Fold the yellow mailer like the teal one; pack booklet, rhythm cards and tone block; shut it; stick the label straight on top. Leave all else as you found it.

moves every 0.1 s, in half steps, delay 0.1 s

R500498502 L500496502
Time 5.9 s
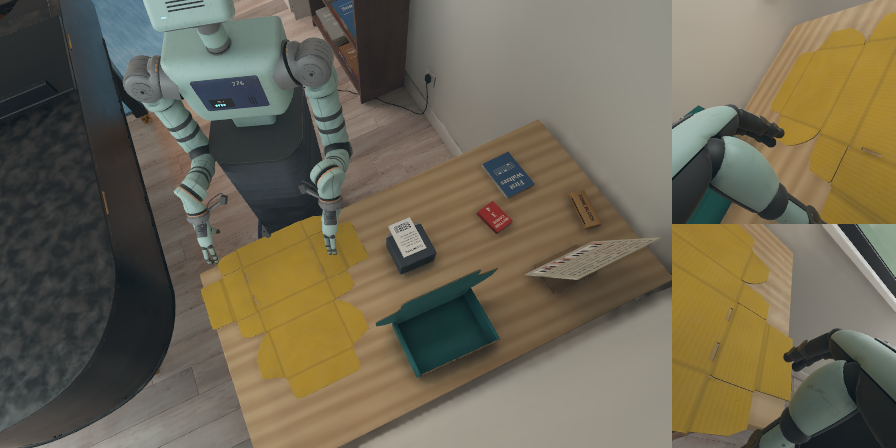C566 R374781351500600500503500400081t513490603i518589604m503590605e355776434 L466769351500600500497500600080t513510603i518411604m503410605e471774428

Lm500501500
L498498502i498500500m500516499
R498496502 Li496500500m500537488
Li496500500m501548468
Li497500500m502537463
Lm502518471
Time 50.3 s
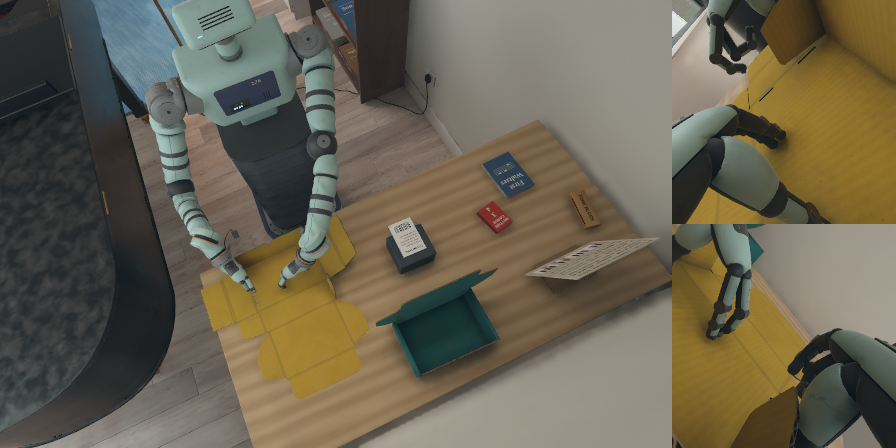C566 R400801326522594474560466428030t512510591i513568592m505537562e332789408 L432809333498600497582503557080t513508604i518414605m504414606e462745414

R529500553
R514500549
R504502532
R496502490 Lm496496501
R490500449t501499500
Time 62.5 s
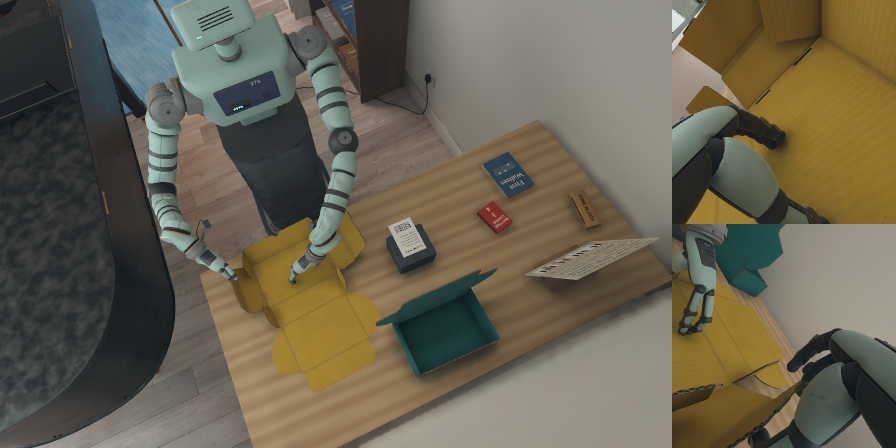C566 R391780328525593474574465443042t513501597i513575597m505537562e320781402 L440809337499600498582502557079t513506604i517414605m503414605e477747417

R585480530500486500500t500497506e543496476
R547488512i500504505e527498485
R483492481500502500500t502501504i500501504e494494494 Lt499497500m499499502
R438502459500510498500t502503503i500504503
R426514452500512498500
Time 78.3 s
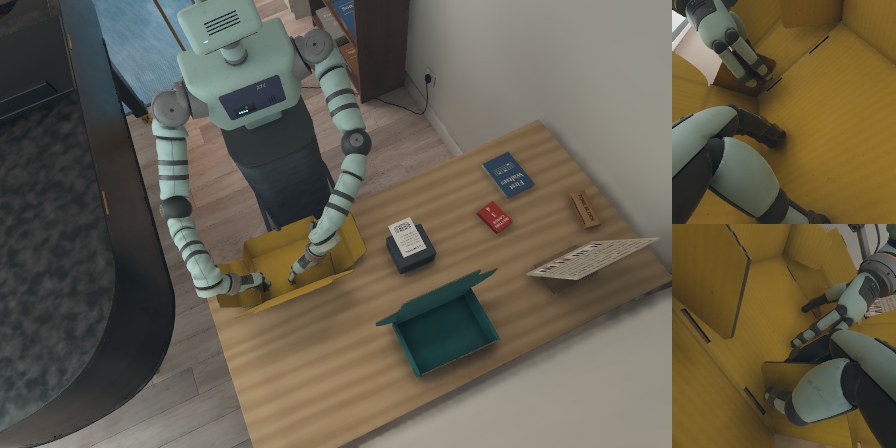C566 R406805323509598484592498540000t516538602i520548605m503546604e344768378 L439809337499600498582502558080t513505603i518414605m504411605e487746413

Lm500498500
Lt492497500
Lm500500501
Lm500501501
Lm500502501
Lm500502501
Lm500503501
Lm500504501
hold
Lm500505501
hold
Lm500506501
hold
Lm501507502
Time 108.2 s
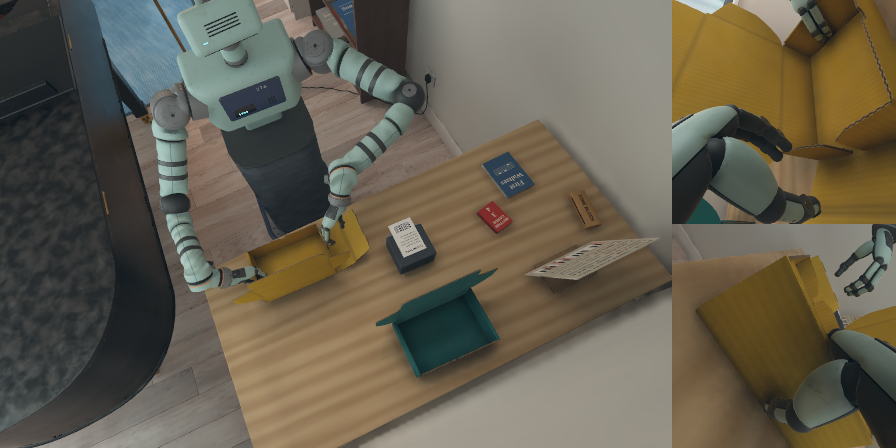C566 R403808329529594483589480540005t511532603i518549604m504549605e336777388 L470783361515597480555508583046t513491605i517431605m504432605e526728440

R500512504 L560494541517474521500
R498516504 L560496541517474521500
R498520504 L558504537517476523500
R500524504 L555510529515476521500
R500528504 L543514520513480517500
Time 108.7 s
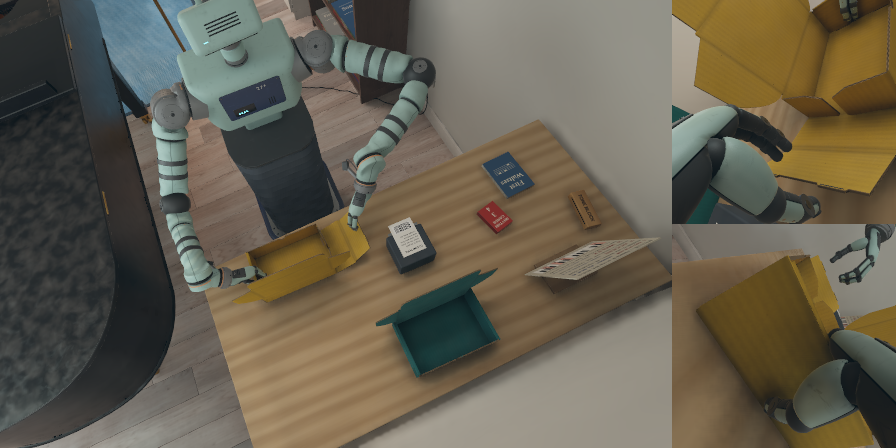C566 R403808329530594483589479540005t511532603i518548604m504549604e336777388 L486783372497600497533504594046t513491605i517431605m504432605e534723455

R500530504 L531516512509486512500
R500530504 L516510503506494506500
L504502498
hold
hold
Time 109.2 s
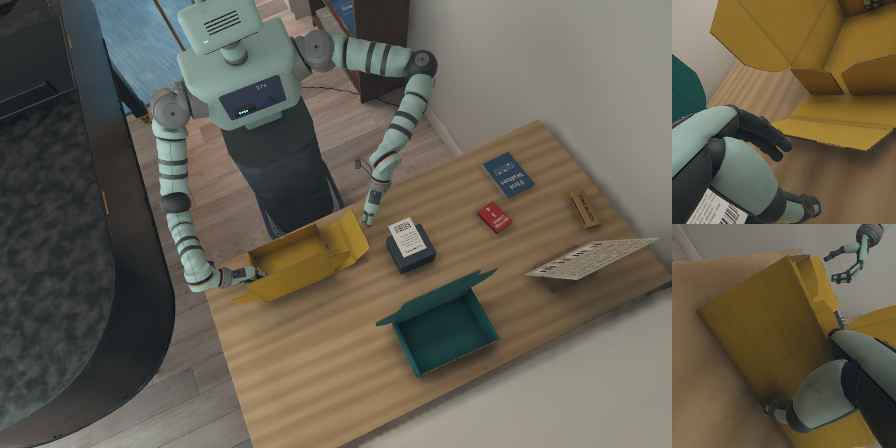C566 R403808329529594484589479540005t510531603i518548604m504549604e337777388 L493786376487599504522499598046t513491605i517431605m504432605e535723460

hold
hold
L496498496
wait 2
L498498498
hold
Rt504515494i499492496
R502522504496496500500t505521490i499488494m500494497 L498498504500498500500
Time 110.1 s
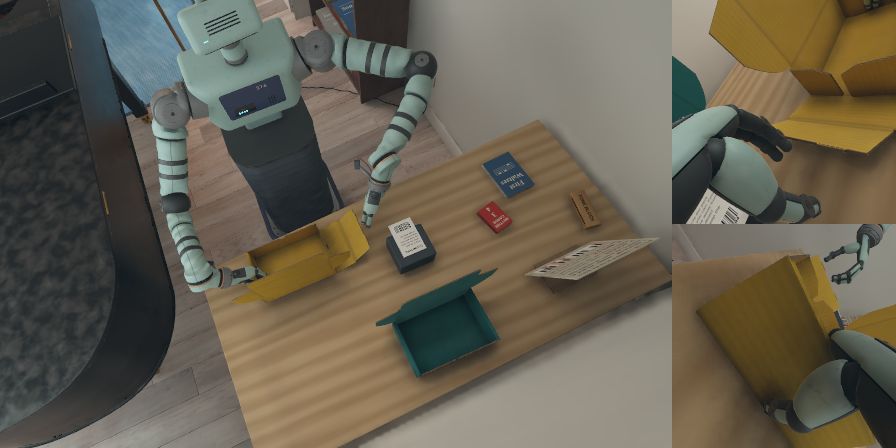C566 R403808329529594484589479540005t510531603i518548604m504549604e337777388 L493786375487599504522499597046t513491605i517431605m504432605e535723459

R502514504t505522489i499487494 L495502512500494500500
R502512504496496498500t506524489i500486494m500493497 L494534510504486506500
Rt505524489 L490572504505476514500
Rt505524488 L484590497505472518500
R500512504t505523489i498487494 L474586493503472518500i500499500m500499500
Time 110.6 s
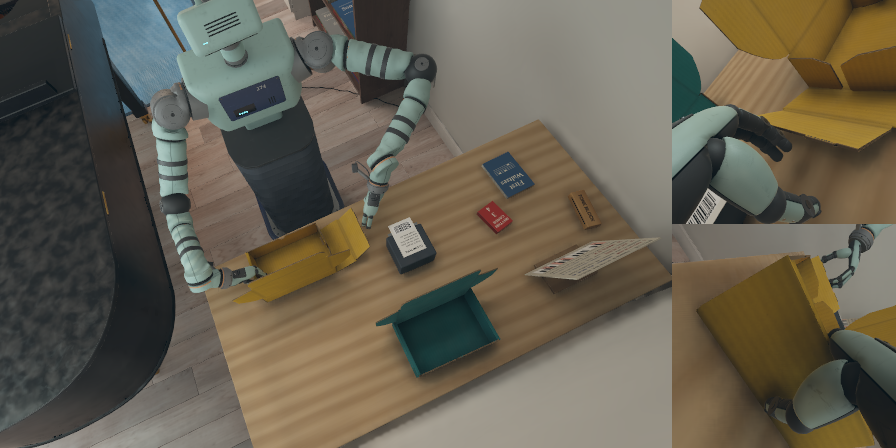C566 R403808329530594483588479542004t511532603i519548604m504549604e337777387 L491795377481598504512498599046t513491605i517431605m504432605e535728460

Rt504521491i497488495m500494497 L447556481502482510500
Rt504519491i497489495m500495497 L421518470500496502500t500501500i500498500m500498500
Rt504518492i498490495 L429482473496512498500e480508455
Rt504517493i499490496m500495498 L453458480490526496500t500502500i500498500m500498500e492478468
R500512504 L465452480488534495500t500503500i500498500m500498500
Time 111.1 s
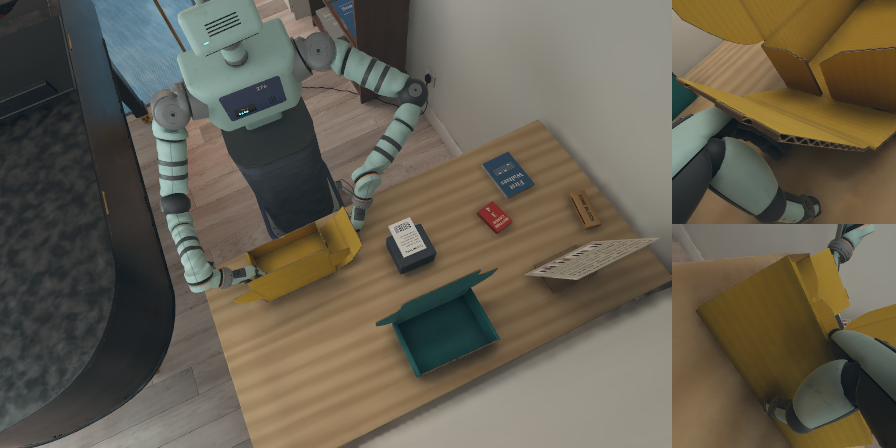C566 R403808329530594483588479542004t511532603i518548604m504549604e337777387 L475804371474596503505498600048t513491605i518430605m504430605e529738450

Rt504519492i499489495 L465456478488536497500t500502500
L461468478488536497500t500503500i501497500m500497500
L461476478486534495500i501497500m500498500
Rt504518493i499489496 L475460481486534495500t500503500i501495500m500497500
L487436485488536495500i501495500
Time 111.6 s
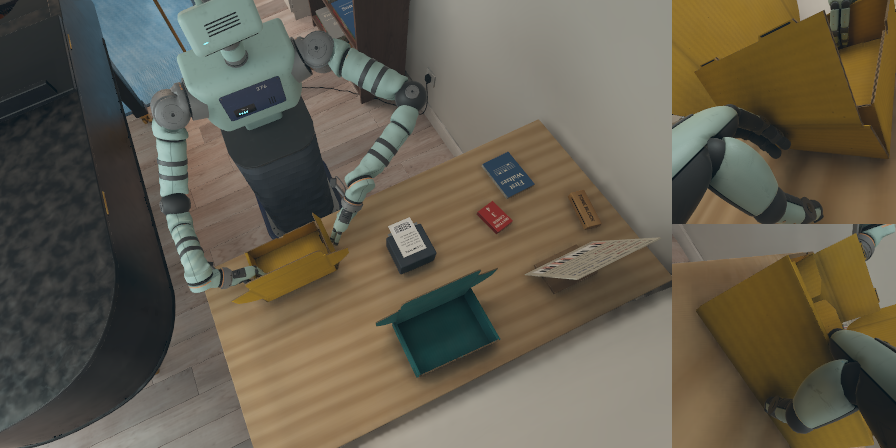C566 R403808329530594484588479542004t511532603i518548604m504549605e337777388 L467796365478598500535508593054t513494605i517428605m504427605e527734444

L487424485488536495500t500503500i501493500m500497500
L477430479488534497500
Rt504516493i499491496m500496498 L459470472488534497500t500502500i500495500
Rt504515494 L450514466488536495500
Ri499492496 L457542468484534495500
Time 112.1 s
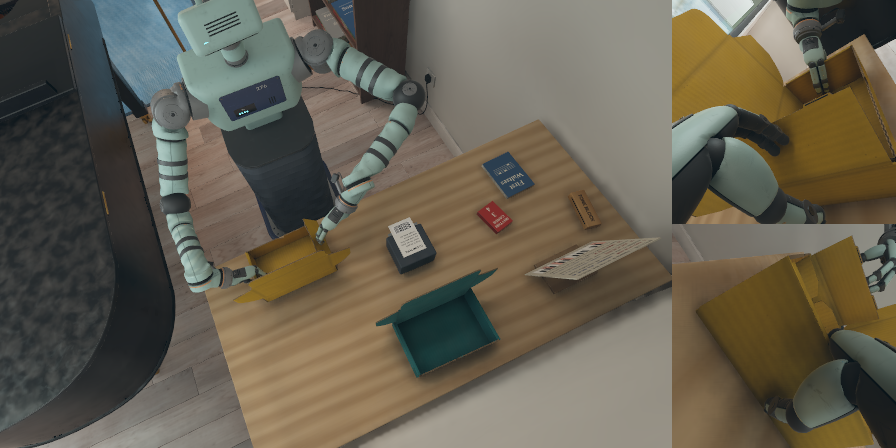C566 R403808329530594483588479542004t511532603i518548604m504549605e337777388 L459782358481598495566517573062t513497605i518421606m503424605e522731435

Ri500491496 L473554475480532497500t500498500i500499499m500502500
Rt504516493m500495498 L485560481478530497500t500492500i500506500m500508500
Rt504518492i500489495m500495497 L489560483478530497500t500488500i500511500m500512500
L497550488480522493500t500489500i500513500m500512501
Rt504519491m500494497 L504538492482514489500t500501500i500511500
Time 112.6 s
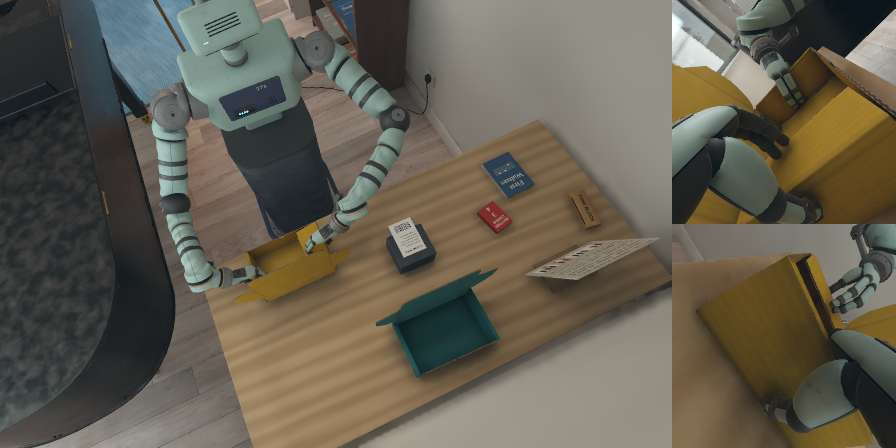C566 R403808329530594483588480542004t511532603i518548604m504549604e337777388 L453796352480597483585525546050t513493605i518428606m504432605e514749432

Rt504521491i499488495 L508530498485510487500i500512500m500497500
Rt505522490i498487494 L510524502485510487500i500512500
Rm500493497 L514518505483508487500t500497500i500503500m500502500
Rt505521490 L516512507485508487500t500493500i500502499m500507499
L518508507490506492500t500492500
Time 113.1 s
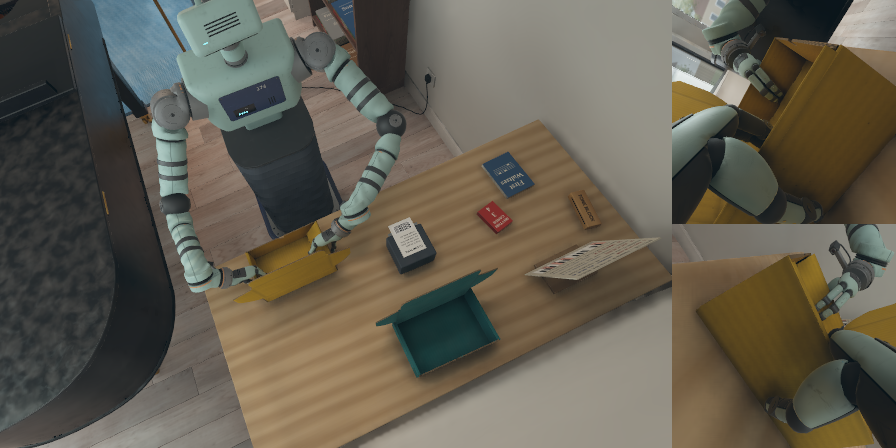C566 R403808329530594483588479542004t511532603i516548604m503549604e337777388 L456803351488595471591522535045t513494605i518440606m504433605e514752434

Rt505520491i501487495m501494497 L518504507t500492499i499505499m500506499
L508504504t500492499i499508499m500505500
L498506500t500492499i499510499m500506500
Rt504519492i500488495m500494497 Lt500494499i500510498m500506499
L500502500t501492499i500511498m500508499
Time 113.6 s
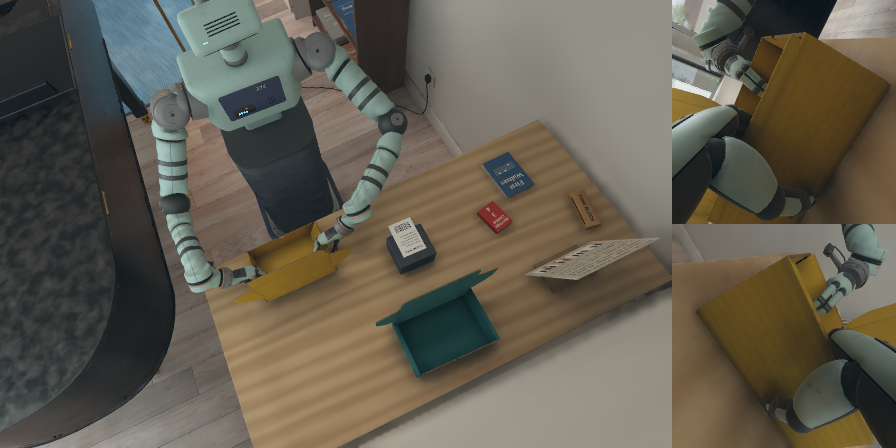C566 R403808329530594483588479542004t511532603i517548604m504549604e337777387 L458805352490594467593521531029t513482604i517439605m503441605e514754436

Rt504517493i500489496 Lt501492498i500512497m500508498
Rm500495498 L504500500t501492499i500512498m500508499
Ri499490496 Lt501491498i499512497m500507498
Rt504516494 Lt501490498m500507498
Rt504515494i499491496 Lt501490497i499511497
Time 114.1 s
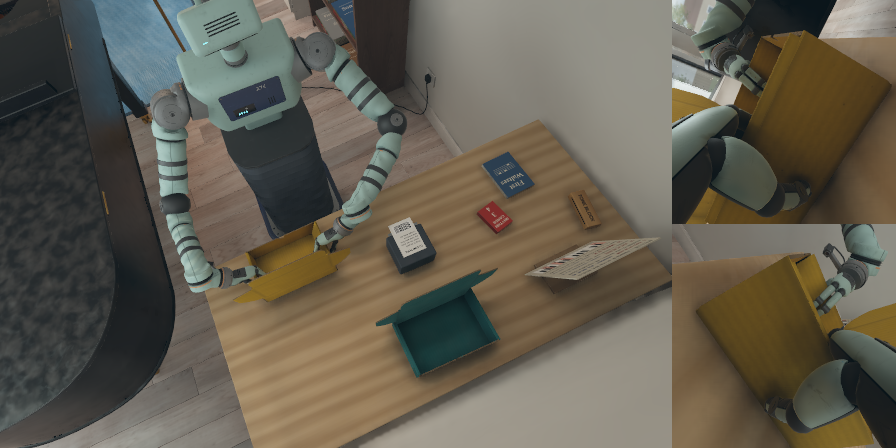C566 R403808329530594483588479542004t511532603i518548604m504549604e337777388 L458805352490594467593520531019t513477603i518444605m503445605e514754436

Rm500496498 Lt501489497i500512497m500507498
L502498500t501486496i500514496m501509497
Rt504516494m500495498 Lt501485495i499515495m501510497
Rt504517493i500490496 Lt501483495i499516495m501510497
Lt502482494m500510497
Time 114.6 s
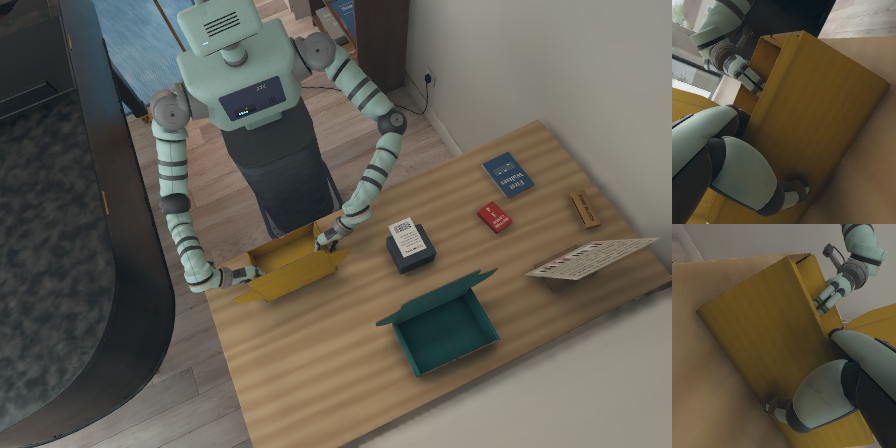C566 R403808329530594483588479542004t511532603i517548604m504549604e337777388 L458805352491594467593520531016t513476603i518447605m504448605e514754436

Lt502481494i499515495
hold
Lt502480492i499515494m500509496
Lt503477491i500518493m500512495
L502500500t502483495i500513496m500509497
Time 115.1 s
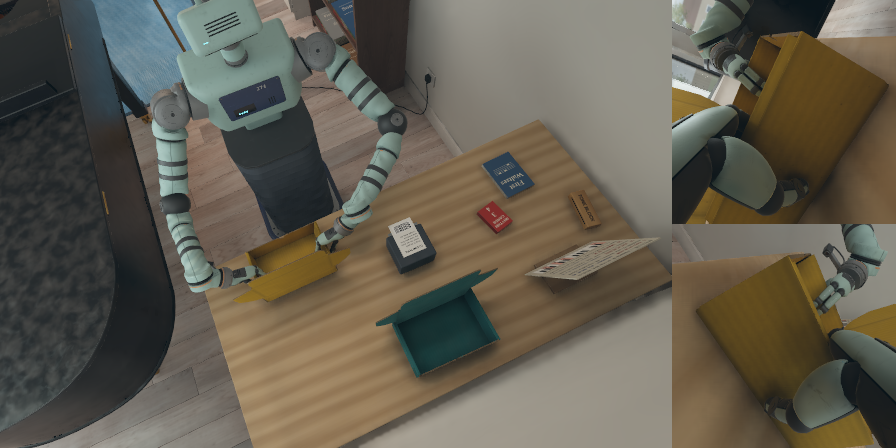C566 R403808329530594483588479542004t511532603i518548604m504549605e337777388 L458805352491594467593520531013t512474603i517449605m503449605e514754436

L508512502t501496499i499503499m500502499
L514520505t500502500i498498500m501498500
L512516505t500504501i499497500m501497500
L508504502t501498501i500505499m501505499
Lt502485496i500514495m501510496
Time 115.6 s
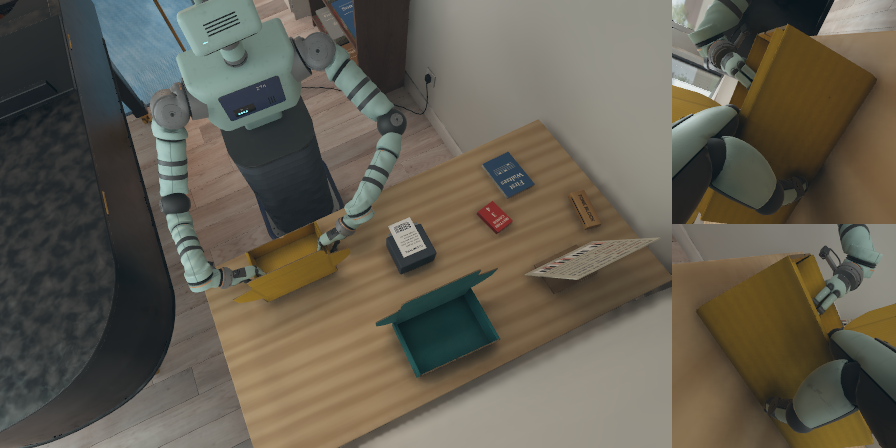C566 R403808329530594483588479542004t511532603i518548604m504549605e337777388 L459807352490594467593521531015t513474603i517446606m503446606e514755437

Lt503474490i499522492m501514494
Lt503475489i499522491m500513494
L504500500i500519492
L494492498t503478489e498492492
L488486495t503479490i499516493m501509496
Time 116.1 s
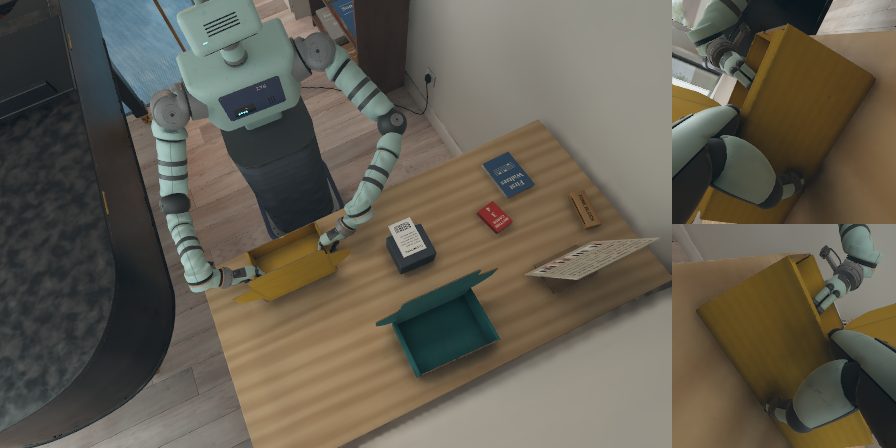C566 R403808329530594483588479542004t511532603i518548604m504549605e337777388 L459807352491594467593520532004t513468603i518451605m503451605e514755437

L490484498t502481491i499512494m501507497
L492484500t501484493i498509496m501504498
Lt501487495i498506498m500503499
L496496500t500491497i499504498m500502499
L502504502t500497499i501502499m500501499
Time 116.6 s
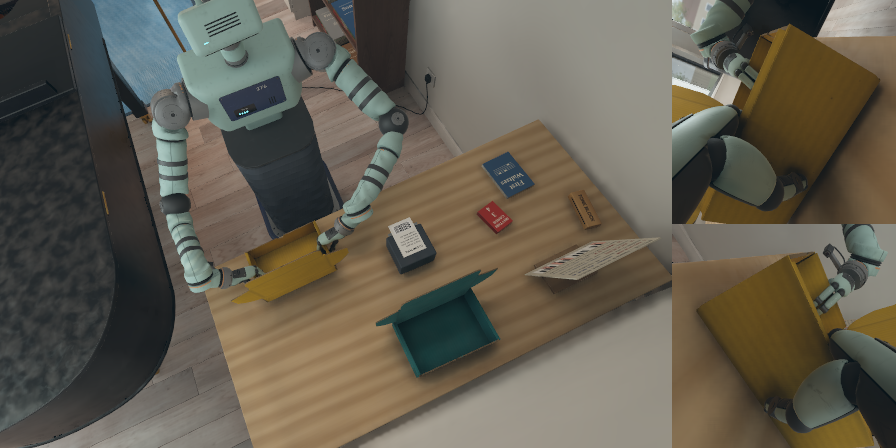C566 R403808329530594483588479542004t511532603i518548604m504549605e337777388 L459805352491594467593520532006t513471603i517453604m504452605e515752436

L508510504t500499500i501500500m500500499
Lt500501500i501500499m500500499
Lt500499500i499502499m500502499
L496494500t500490497i498508497m500506498
L490492498t502480492i498515494m500510496
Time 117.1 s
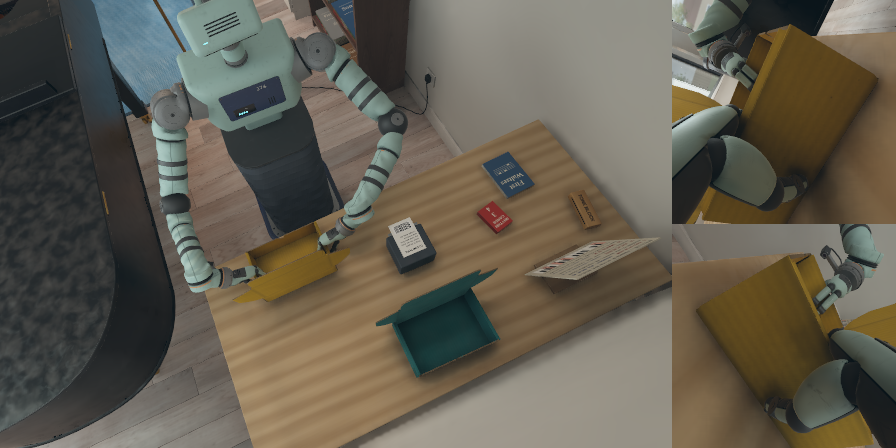C566 R403808329530594483588479542004t511532603i518548604m504549605e337777388 L459806352491594467593520531010t514472603i519449605m503449605e515754437

Lt503473488i499519492m500511495
Lt503472487i499515493
L494496498t503473488i500512495m501506497
Lt503476489i503511495m501505497
Lt503479492i503509497m501504498
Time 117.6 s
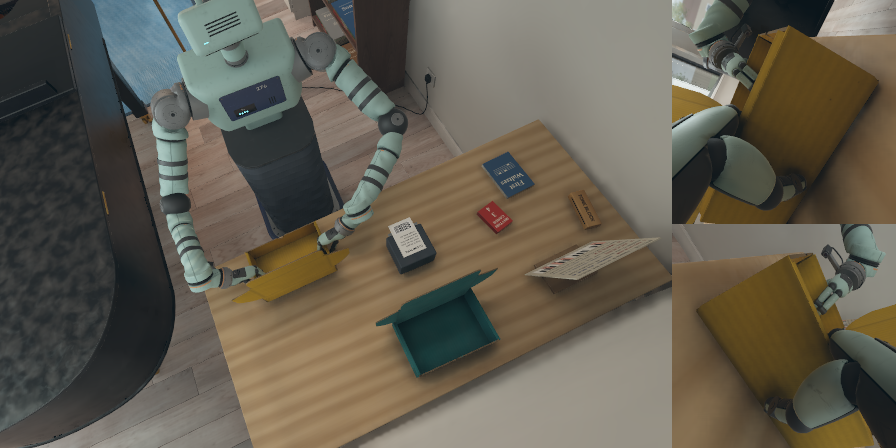C566 R403808329530594483588479542004t511532603i518548604m504549605e337777388 L459806352491594467593520532004t512471603i514454603m503454604e514753436

Lt502483494i502506498m500503499
Lt501487496i501504499m500502499
Lt501490497i500502499m500501499
Rt503511496i499493498m500497499 L494500500t500494498i500499500m500499500
Rt501503499i500498499m500499499 L492510500t500496499i500498500
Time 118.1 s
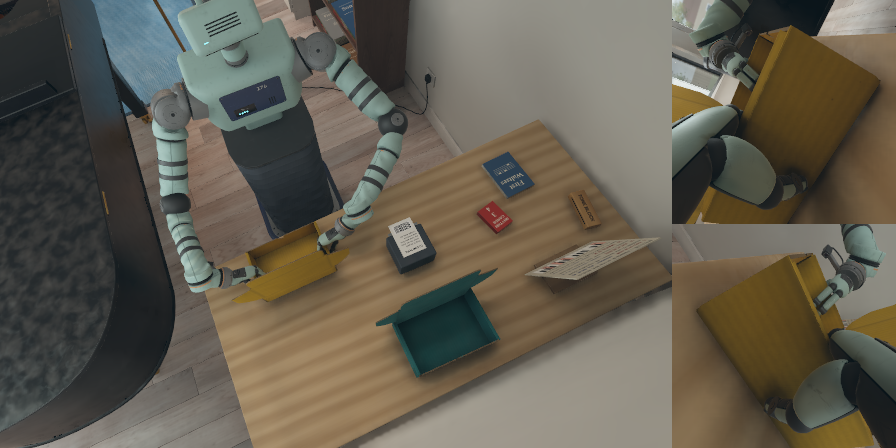C566 R403808329530594483588479542004t511532603i518548604m504549605e337777388 L459806352491594467593520532005t513471604i518453604m503453605e514753436

Rt500499500i500501500m500501500 L492520498t500496499m500499500
Rt500499500i500502500m500502500 L492528500t501491498i500502500m500501500
R500514502t500499500i500502500m500502500 L492536500t501491498
R500522500t501499500i500503500m500503500 Lt501497499i500501500m500501500
R500530500t501499500m500503500 L494532498t501500500i500499500m500499500
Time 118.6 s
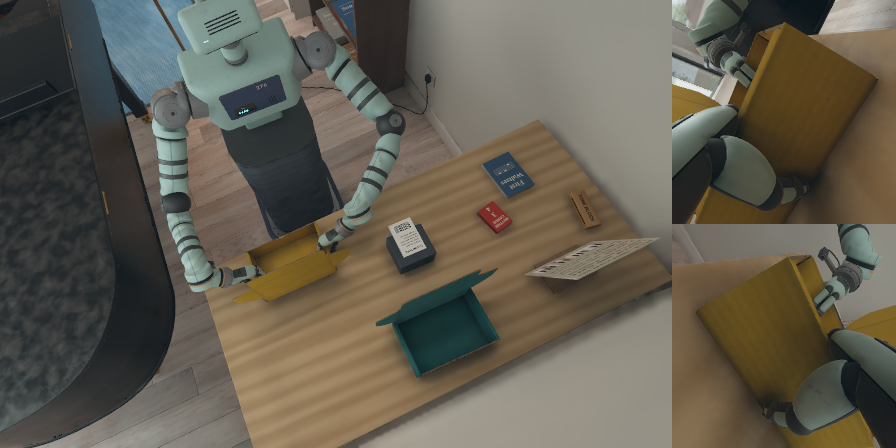C566 R403808330530594483588479542009t510528603i518550604m503551605e337777388 L458808352490594467592521532009t512474604i518452605m503452605e513755436

R500530500i500501500 Lt501501500i500497500m500498500
Rt501500499 Lt501502500i500497500m500497500
Rt501500499 Lt501502500i500496500m500496500
Lt501502500
hold
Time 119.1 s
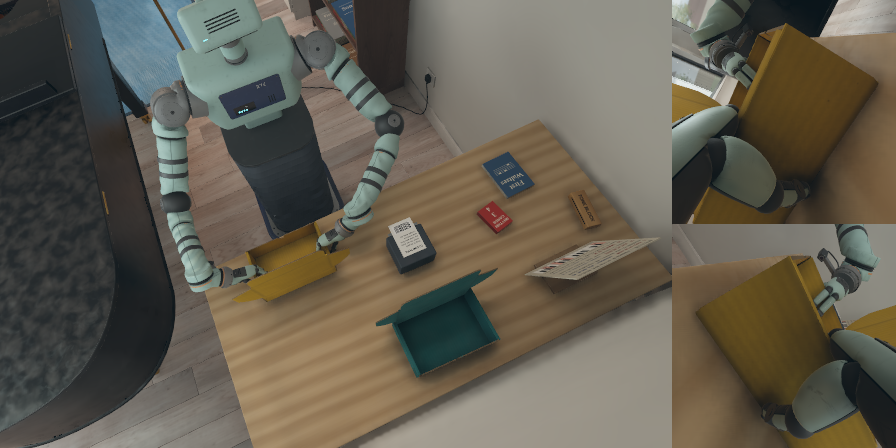C566 R403808330530594484588478542014t511526603i518552604m503554605e338777387 L458808352488594468592522532015t512477605i518449605m503449605e512756435

hold
Rt501501500 Lt500499500i500499500m500497500
Li500498500
R500526496t501498500i500504500m500503500 L498528496t500502500i500496500m500495500
R498512494496498502500t501496501 L500516496498498494500
R496500494496496502500t501494502i500506501m500504501 L502502498498496494500i500496501
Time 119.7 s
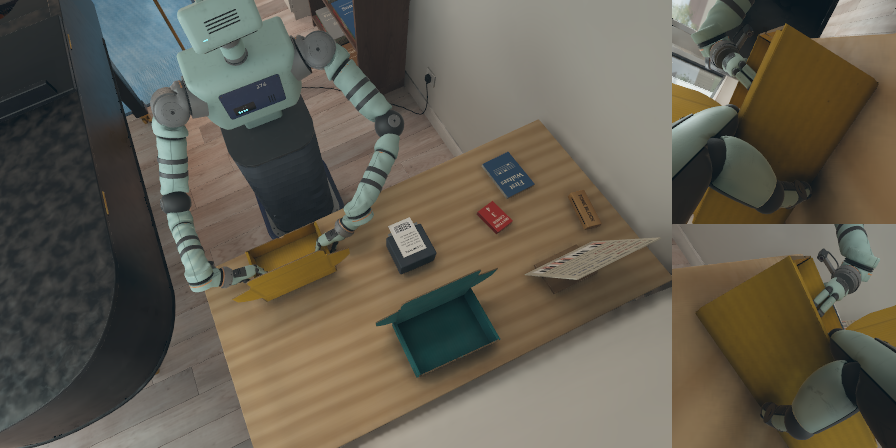C566 R403808330530594484588478542015t512526603i518552604m503554605e338777387 L458808352488594468592522532019t512477605i518446605m503445605e512756436

R496490496 L502492498m500498500
R498476498 L500478498496498496500
R498446504496502502500i499501500m500501500 L498448502498498494500
R498420506494502506500 L498420506500498492500i500501499e521436487
R500406506496502508500 L498406508502498492500t501500500
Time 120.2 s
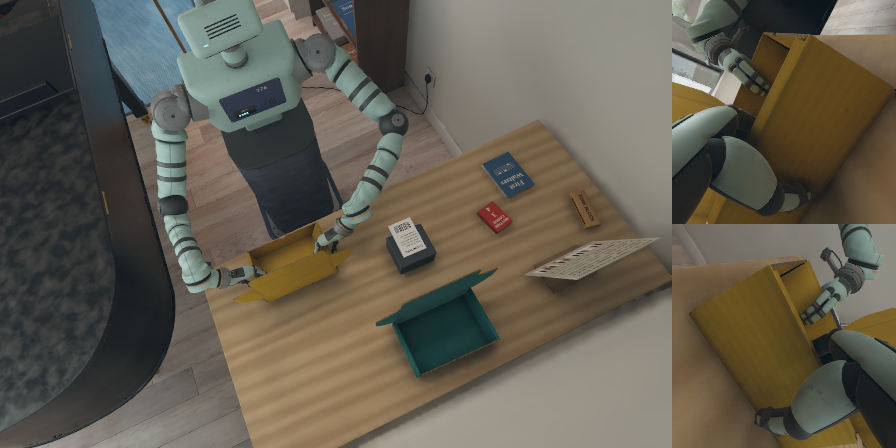C566 R403800329528594482588482543025t512520605i518558605m503558605e333773385 L458800351493594468592518534027t512480605i518441606m503441605e517747435

R500410504498502508500 L498410504504498492500
R500448502 L498446502
R500484500
L500498500500500500500
hold
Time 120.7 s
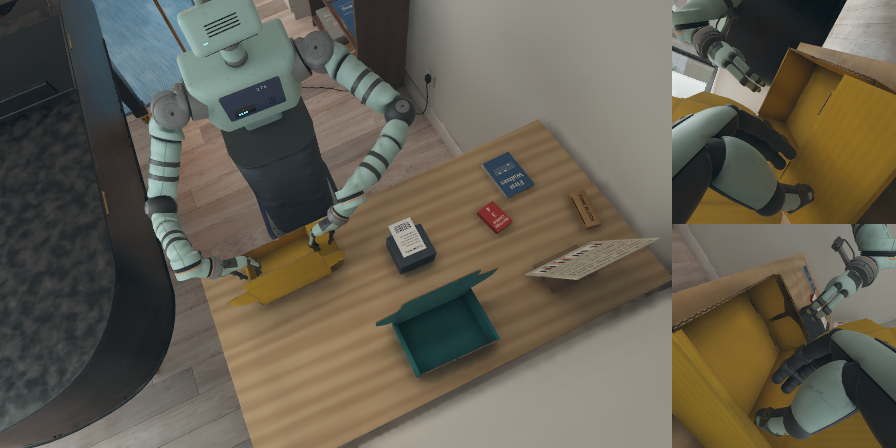C566 R403786329524595480589487543026t512520605i517558605m503558605e331767381 L458786352498595469592514535026t513480605i518442605m503441605e519738433

hold
R500498504
hold
L500500504
L502500506
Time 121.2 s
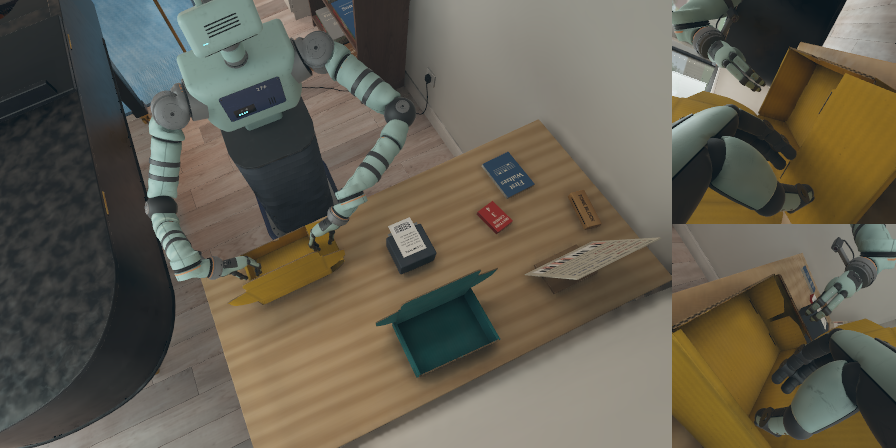C566 R403785329524595480589486543026t512520605i517558605m503558605e331767381 L458785352498595469592514536026t513480605i518442605m503441605e519737433

hold
hold
hold
R488506495502496494500t500501500m500499500 L502498506502498502500t500505500i500494500m501495500
R479518489505492488500 L504498508504496506500t500510500i500489500m501489500
R482542491504494490500 L506498508502498508500t500515500i500484500m500484500
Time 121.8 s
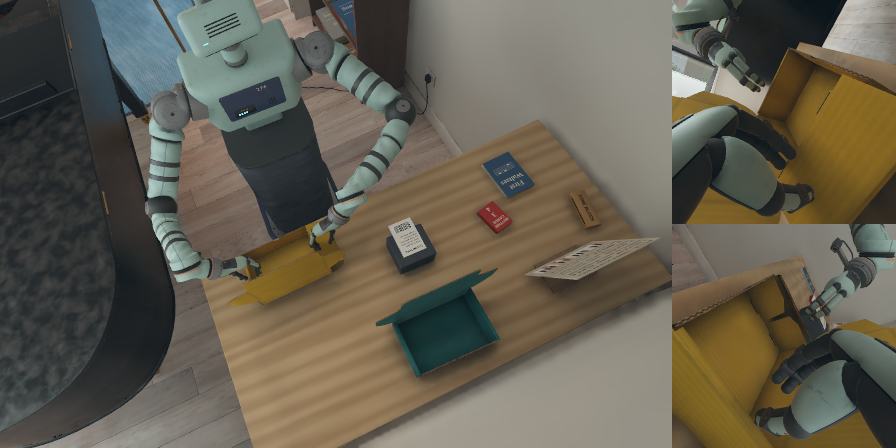C566 R402786329526595481588484544026t512520605i517558605m503558605e331768381 L459786353497595470592514536027t513481605i518441605m503440605e520738434

R494564498t500503500i500498500m500497500e521528515 L508500508498500508500t500514500i500486500m500486500
R500572502t500505499m500499500e525532519 L508502510498502508500
R500572504t501513497i500493499m500496499 L508502510496502508500
R500554502t500505500i500497500m500495500 L508504510496504510500m500499500
R500536502i500496500 L508504508495504512500
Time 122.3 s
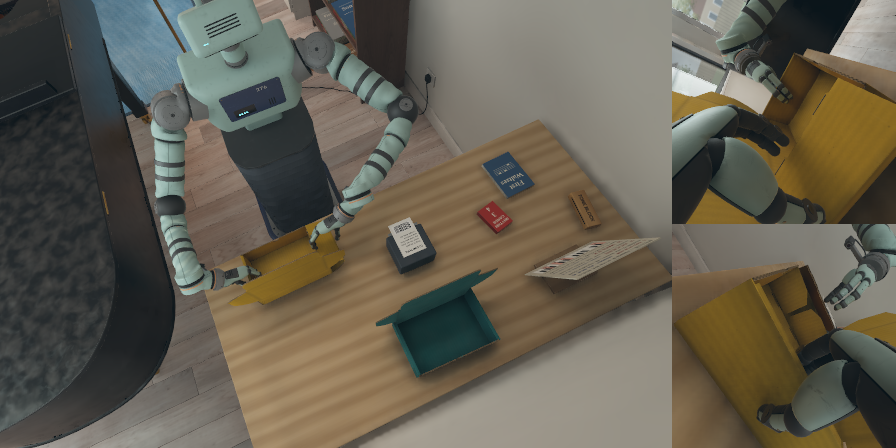C566 R400803327531594484586479546018t513526604i517556605m503556605e335774385 L460786354490595469591521536061t513497605i518424605m503424605e522741438

R500522502t500495501i500497501m500496500 L510506508495504512500
R500512502t500501500i500499500m500499500 L512506509493504512500
R500512502t501513495i500493497m500497498 L512508507491502516500
R498512502t503524490i500487494m500493497 L510512504491504520500
Rt503527487i499484493m500492496 L510516502491506524500
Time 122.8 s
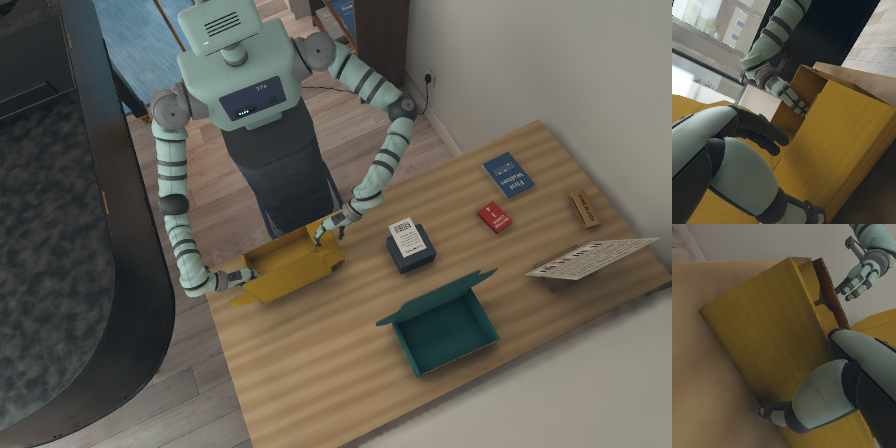C566 R400808328531594485587479546009t513529604i517550605m503550605e337775386 L463788356477591464589534531062t513498605i518423605m503423605e522749444

Ri499487494 L510518502489508525500
Rt504526488i499486494m501492497 L504516502487508527500
L500516500487508529500
Rt504525487 L496516498487508527500
Rt503524488i501487494m500493496 L490514496489506525500e454548496
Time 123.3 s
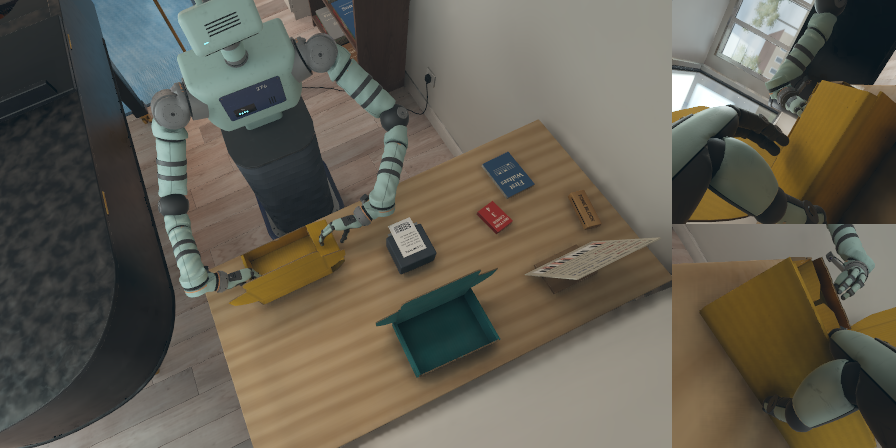C566 R400808328530594485587480545004t512532603i516548604m504549604e336775386 L464793357453577457579559520062t513498605i518423605m503423605e516765448

Rt503521490i501489495m500494497 L486510493497502518500e460534492
Rt503519491i500490496 L480502493508498506500e476516491
Rt503518492i499491496m500495498 L472490491514494491500e498496492
Ri499491497 L466486490519490479500
Rt502517493 L472488491519490479500
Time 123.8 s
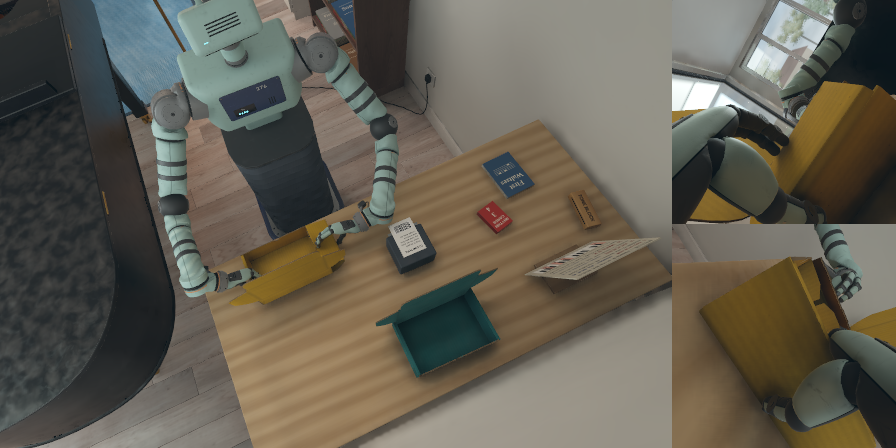C566 R400808328530594485587480545004t513532603i517548604m504549604e336775386 L459794355445572458572566520062t513498605i518423605m503423605e508772447

L478490491515492485500
L480492493513492487500
Rt502516494i500492497m500496498 L476494493515494487500
L472498491519494481500
L471502489523492475500t501500500i500504500m500503500
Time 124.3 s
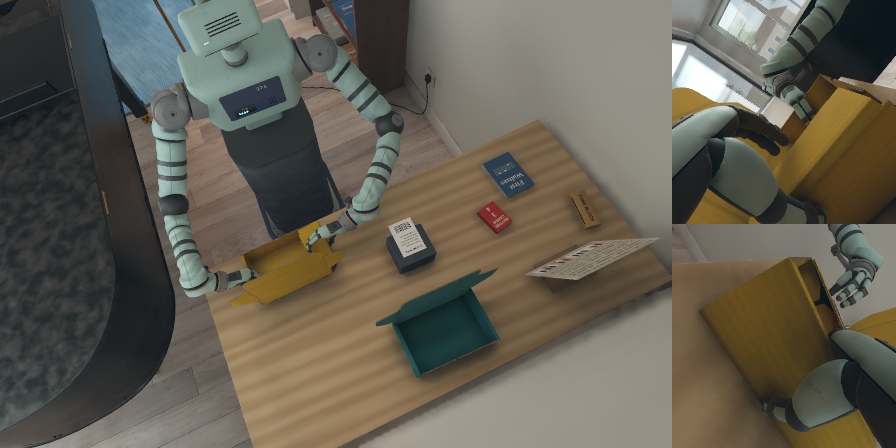C566 R400808328530594485587480545005t513531604i517548604m503549604e336775386 L453793353463587468580548536063t512499605i518423605m503423605e513760439

Rt502516494 L476512493523490475500i500510500m500508500
Rt502515494i500493497 L486522497521490477500i500513500m500512500
L496528500507496480500t500499500i500513500m500512500
L504528498493504486500i500498500m500512500
Rt502516493i500492497 L508524500487508487500m500509500
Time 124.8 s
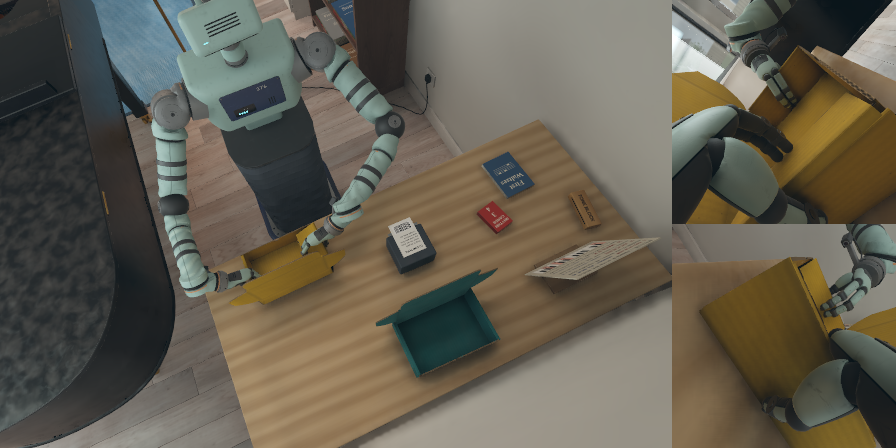C566 R400808328530594485587480545005t513531604i517549604m503549604e336775386 L449798351483596480585525547053t513500604i518435605m504434605e512752432

Rt502518492i500491496m500495497 L514524503485510487500t500492501i500504500m500501500
Rm500495498 L518520505485510487500m500500499
Ri499490496 L518512507484508489500t501492500i500509499m500500498
Rt503520491m501494498 L516506509490506494500t500495500i500506499m500502499
Ri499489496 L516502509t500495499i500506499m500503499
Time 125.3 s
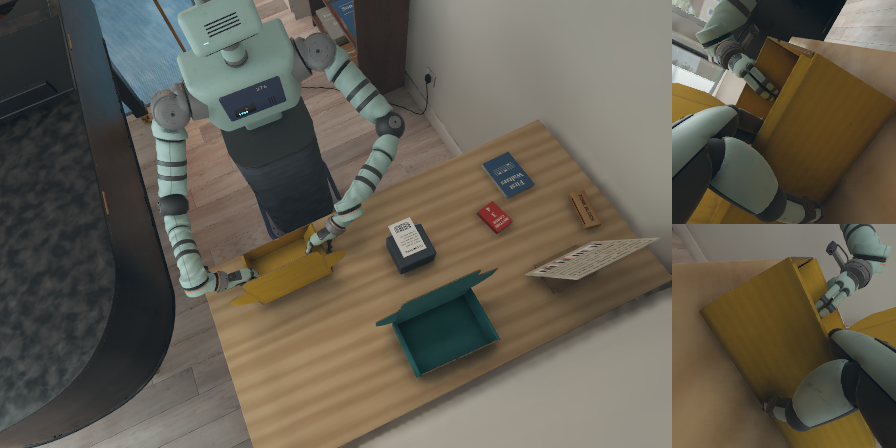C566 R400808328530594485587480545005t513532603i517549604m503549604e336775386 L453804352491594467591521537043t513493605i518437605m504437605e513756435

L506502504t500494499i500508499m500505500
L494504500t500492499i499509499m500506500
Rt503519492i500490496 L494504498t500491499i499510499m500506500
Rt502518492i500491496m500495497 Lt501491499i500510498m500506499
Rt502517493m500495498 L500498500t501490498i500510498m500507499
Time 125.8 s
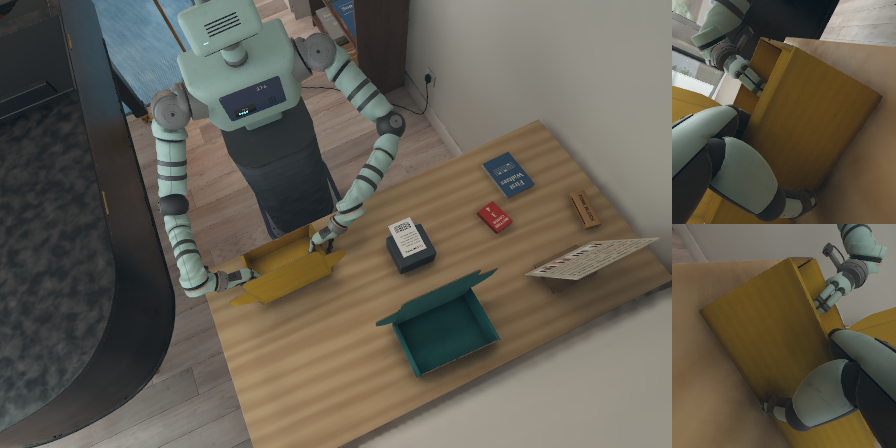C566 R400808328530594485587480545004t513532603i516548604m504549605e336775386 L454805352492594466591521535027t513484604i517445604m504443605e513756436

Rt502516493i501492497 L500496500t501491498i500509498m500507499
Lt500492498i500509498m500506499
Rt502517493 Lt500492498i500509498m500506499
Lt500491498i499509497m500505499
Lt501490497i499509497m500505499
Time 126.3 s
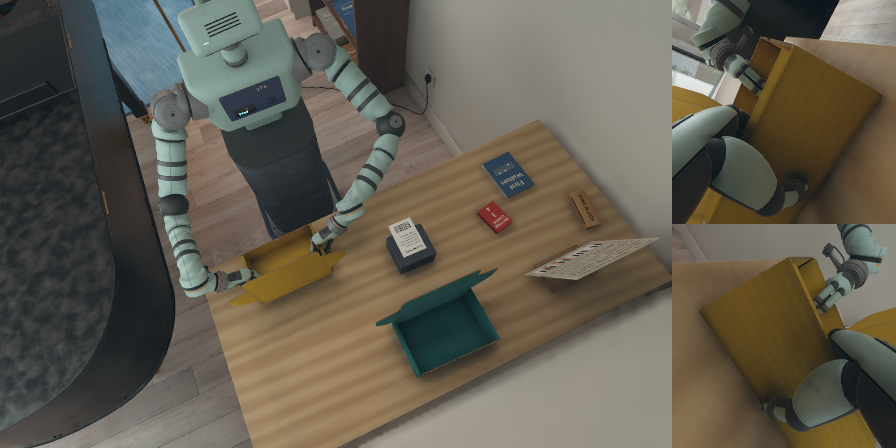C566 R400808327530594485587480545005t513532603i518549604m504549605e336775386 L454805352492594466591520535008t514474602i518454604m504452603e513756436

Lt501488497i499510497m500505499
Lt501486496i499511497m500506499
Lt501485495i499512495
L500496498t502482494i499514495m500508498
Lt502481493i500516494m501508497
